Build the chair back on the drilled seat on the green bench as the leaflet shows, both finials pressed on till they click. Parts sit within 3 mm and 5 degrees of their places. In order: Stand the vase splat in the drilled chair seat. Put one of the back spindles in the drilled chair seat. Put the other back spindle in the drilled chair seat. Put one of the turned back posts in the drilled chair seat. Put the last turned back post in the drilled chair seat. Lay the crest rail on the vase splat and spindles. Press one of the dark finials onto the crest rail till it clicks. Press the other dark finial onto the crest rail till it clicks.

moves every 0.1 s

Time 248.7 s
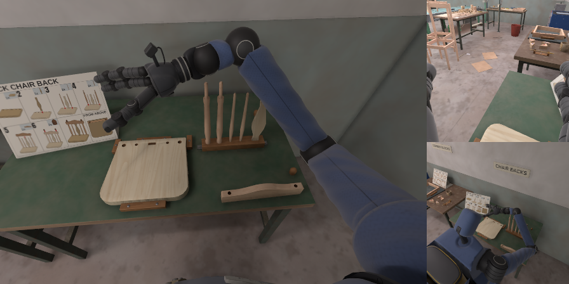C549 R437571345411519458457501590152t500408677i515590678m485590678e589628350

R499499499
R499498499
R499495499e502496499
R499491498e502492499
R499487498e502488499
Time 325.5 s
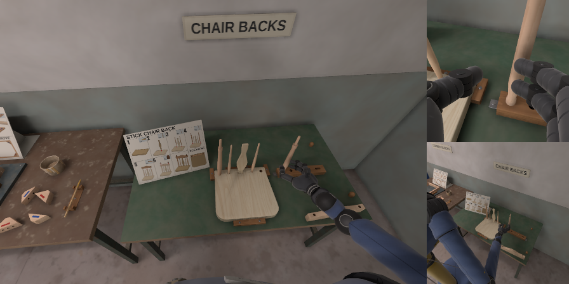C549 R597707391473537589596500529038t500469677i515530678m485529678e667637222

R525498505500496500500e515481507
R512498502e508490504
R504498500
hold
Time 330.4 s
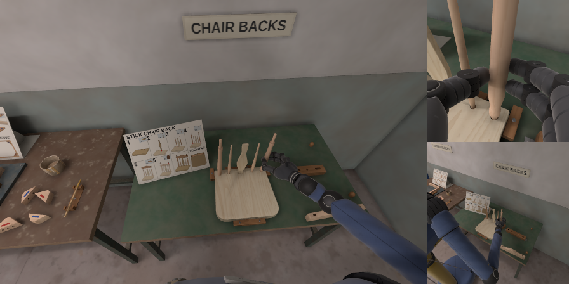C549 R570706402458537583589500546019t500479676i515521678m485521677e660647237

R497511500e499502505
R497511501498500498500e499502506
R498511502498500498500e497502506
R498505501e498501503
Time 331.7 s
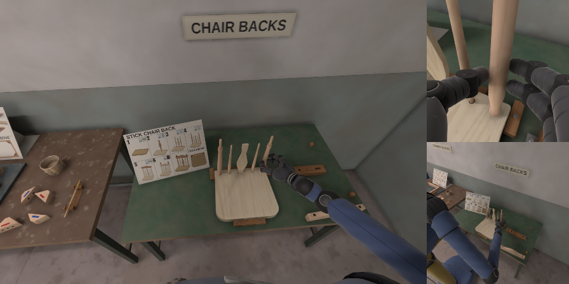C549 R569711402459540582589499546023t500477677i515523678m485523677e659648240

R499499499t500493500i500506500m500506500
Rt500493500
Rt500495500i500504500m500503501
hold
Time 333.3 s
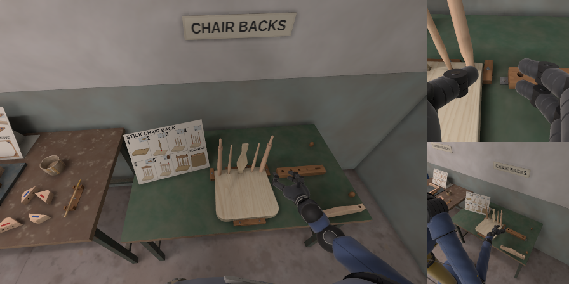C549 R589712378495544589600504503050t500463676i515535678m485535678e653650210

R516504483498520500500e467524478
R515503484498519501500
R515504484498519501500
R515504484498520500500
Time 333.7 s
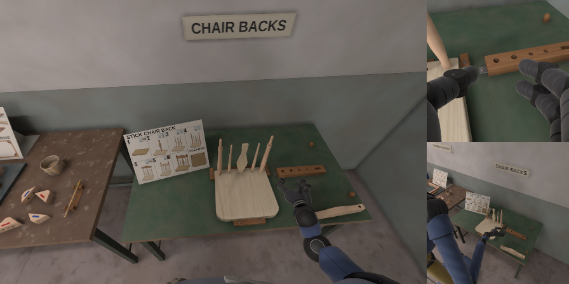C549 R596714371517548586597506477050t500463676i515536678m485535678e640660202

R516504484498520500500
R515504484498520500500
R515504484498520500500e451527498
R515504484498520501500
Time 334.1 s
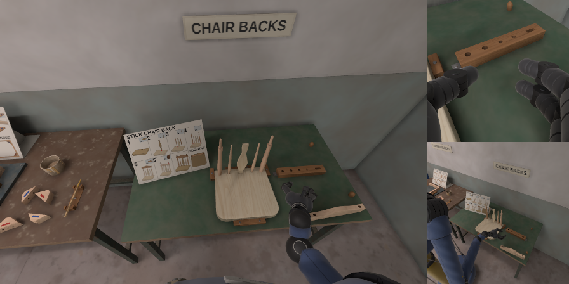C549 R604716365539551577588506452050t500463676i515536678m485535678e621671198

R515504485498520501500
R515504485498520500500
R515504485497520500500
R515504485497520500500e438525515
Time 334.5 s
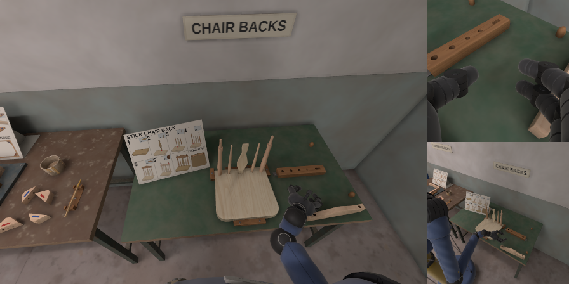C549 R612718358557554563572506430050t500463676i515536678m485535678e601680200

R515503486497520500500e428524516
R515503485497520500500e422522519
R515504485498520501500e423518524
R515504485498520501500e427514529
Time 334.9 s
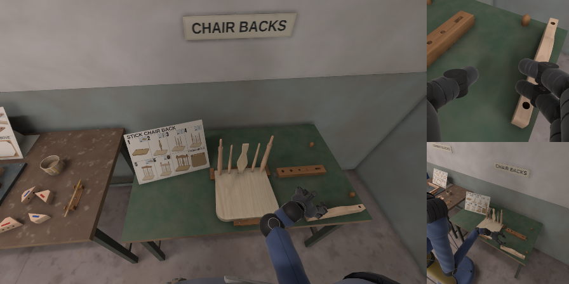C549 R620720351570557544550504414050t500463676i515536678m485535678e573688206

R515504485497520500500e441510535
R516503485497519500500e448507539
R515503487497518500500e449504539
R513503488498517501500e449502540
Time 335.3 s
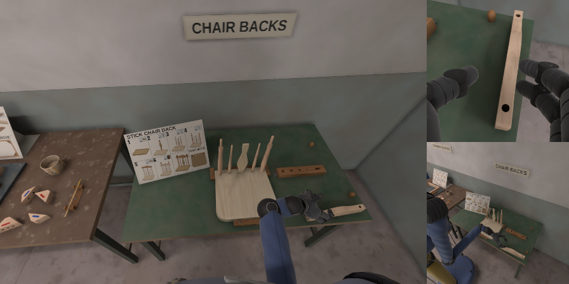C549 R627721345577559526530502405050t500463676i515536678m485535678e554691216

R500499497500500500500
hold
R501499498
hold
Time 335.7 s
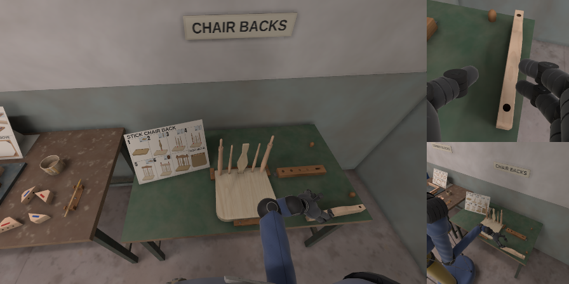C549 R627721345577559526530502405050t500463676i515536678m485535678e554691216

hold
R506501497m500499500e492500499
R512504496t500504499i500497499m500497499e484499498
R517507495t500502500i500498500m500498500e482499498
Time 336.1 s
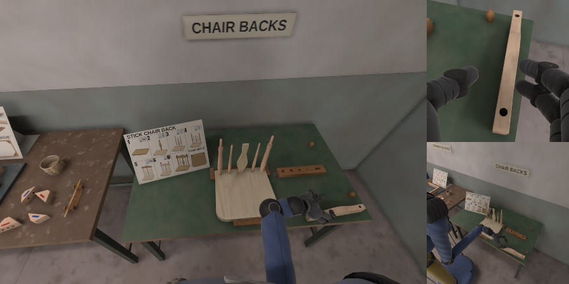C549 R630723345577559525530502405049t500464676i515535678m485535678e550691216

R522508495500500499500t500504499i500497499m500497499e488499499
R524510495500501499500t500502501i500498501m500498501e499500500
R524510496500502500500t500504500i500497500m500497500e510500501
R524512498500503500500t500510498i500492499m500492499
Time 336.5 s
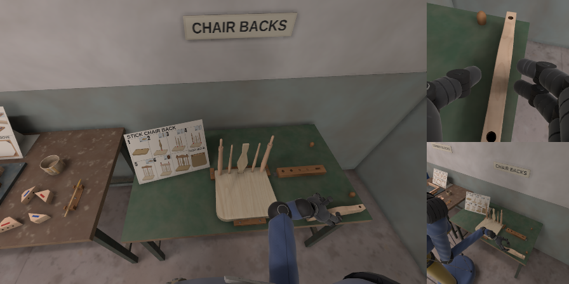C549 R640727343577559524528501404042t500468676i515532678m485532678e549691217

R522513500500504500500t500502500i500498500m500498500
R518512502499506500500t500505499i500495499m500495499
R515510502499507500500t500498502i500499501m500499501
R512509502499506500500t500502500i500499500m500498500
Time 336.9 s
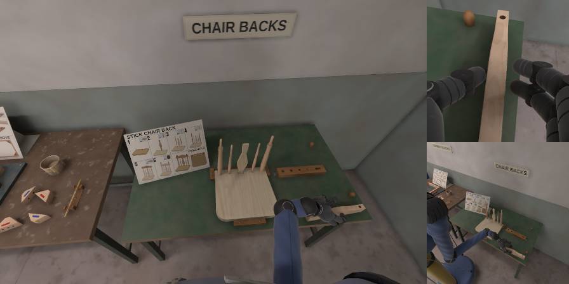C549 R648733344579559517521500402032t500473676i515527677m485527677e551692224

R510507501499504500500t500501501i500499501m500498501
R506504500t500504500i500496500m500496500
R502500500t500504500m500496500
Rt500504500i500495500m500495500
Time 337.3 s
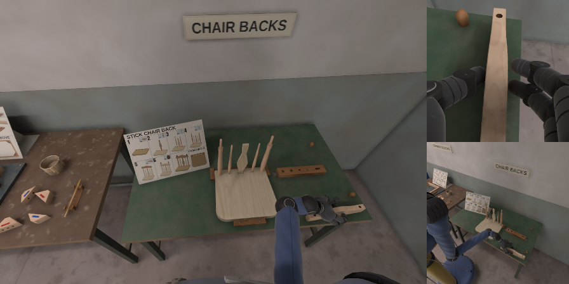C549 R651736344579559513517499401028t500475676i515525678m485525678e552692227

Rt500499500i500496500m500495500
Ri500496500m500495500
Ri500495500m500495500
Rm500495500
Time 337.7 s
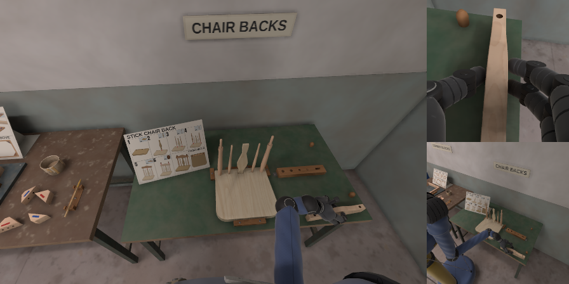C549 R652736344579559513517499401023t500474677i515520678m485519678e552692227

Ri500495500m500501500
R500498499t500504499i500498499m500497499
R501493499500498500500t500512496i500493497m500492496e508500493
R501486499500494500500t500519493i500488495m500486495
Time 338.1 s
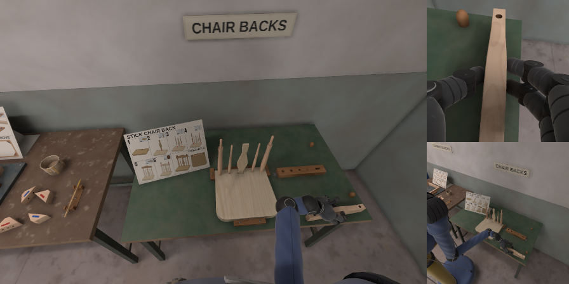C549 R652735344579559514518499402020t500475676i515518678m485518678e553692226

R502477499500489500500t500519493i500487495m500486495
R502470499501486500500i500486495m500486495
R501468501501484500500
R498469505501482500500m500485494e533492458
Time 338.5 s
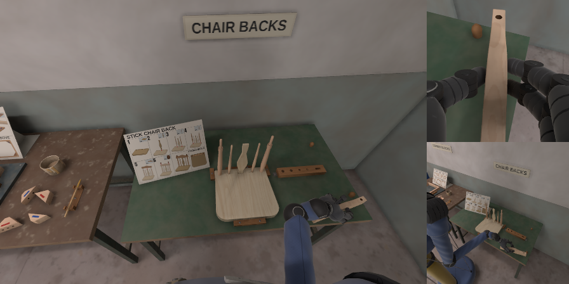C549 R652725345575560528536500407018t500477676i515518678m485517678e560691214

R495472508500481500500
R494474509500480500500
R493474510501480500500
R493474509501480500500
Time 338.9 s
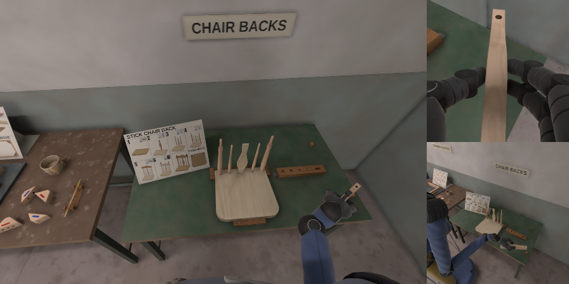C549 R650715349567560545557499418018t500477676i515518678m485517678e574686198

R493474509501480500500e548479461
R493474509501480500500e551476464
R493474510501480501500e551475469
R493474510501480501500e551474475
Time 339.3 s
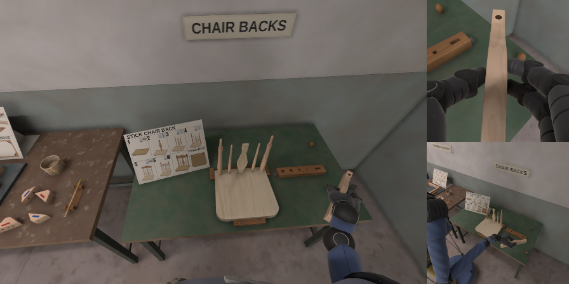C549 R647704354550559563579499438018t500477676i515518678m485517678e592678186

R493474510501480501500e554473481
R493474510501480501500e557472487
R494475510501480501500e560470493
R493474511501480501500e564468499
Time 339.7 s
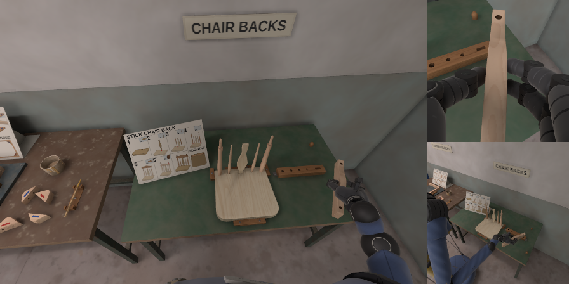C549 R644694359532559574592499462018t500477676i515518678m485517678e613668181

R492475511500480501500e563467505
R491475512500480501500e561466510
R489476514500480501500
R485477516500480501500
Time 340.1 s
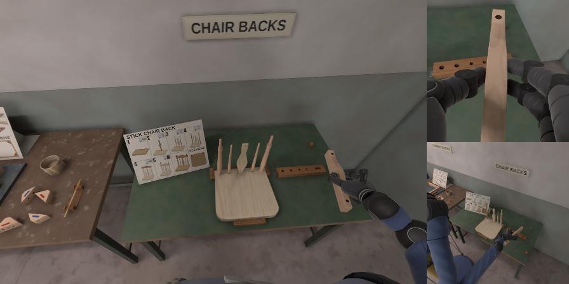C549 R639685364510559580599499488018t500477676i515518678m485517678e635656184

R482477518500480501500
R478477520499480501500
R475477522499481501500
R473478524500481501500
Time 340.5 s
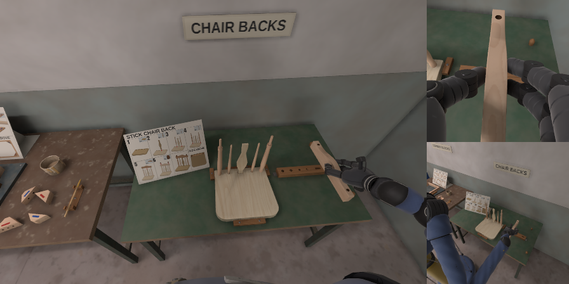C549 R631677371490559580599499512018t500477676i515518678m485517678e653646196

R471479524500480501500
R471478524500480500500
R471478524500481500500e530477546
R471478525500481501500e527477548
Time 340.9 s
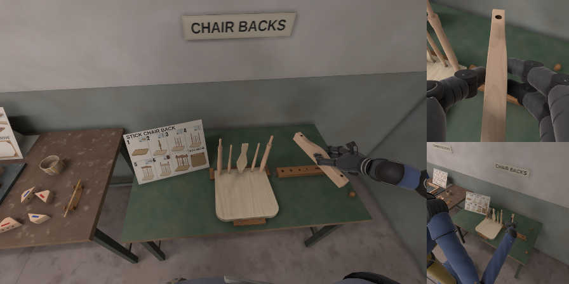C549 R617669382467560573591499542018t500477676i515518678m485517678e665638213

R470477525500481501500e524478551
R471478524500481501500e521478551
R472479523500482501500e525467550
R474480522500483501500e527456548
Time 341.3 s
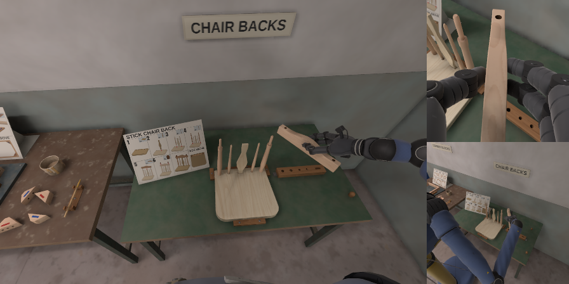C549 R605661392449559562577500564018t500477676i515518678m485517678e675627234

R477482519500485500500e521462544
R480483516501486500500e511475539
R481484515501487501500e505483537
R482484515500488501500e500491537
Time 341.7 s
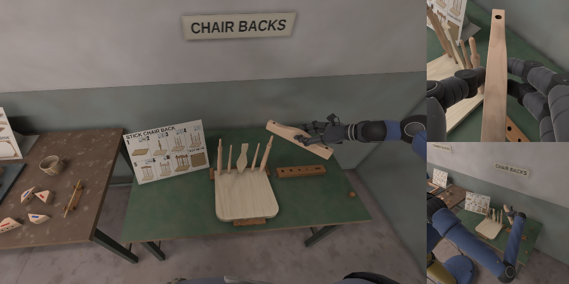C549 R596655399437559550562499578018t500477676i515518678m485517678e681615251

R482485516500489500500e495499538
R481486516500489500500e491502539
R480486515500488500500
R479486515500487500500
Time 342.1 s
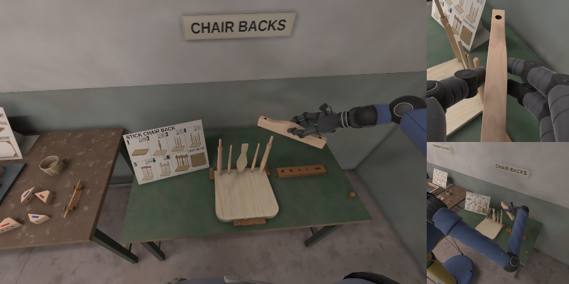C549 R588650405429559539548500588018t500477676i515518678m485517678e677616268

R479486515500487500500
R476487514500487500500
R471489513500485500500
R466491511500483500500
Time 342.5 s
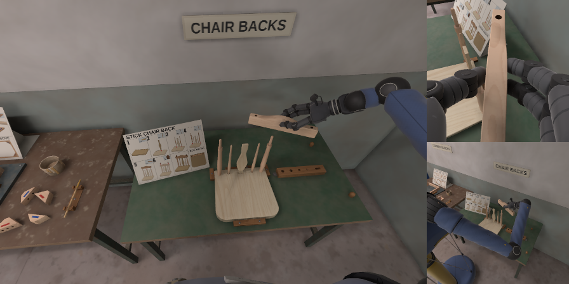C549 R578646411423559524530500596018t500477676i515518678m485517678e670616287

R462495509500482500500
R459499505501482500500
R459502502501483500500e479489544
R463503500500485500500e487479538
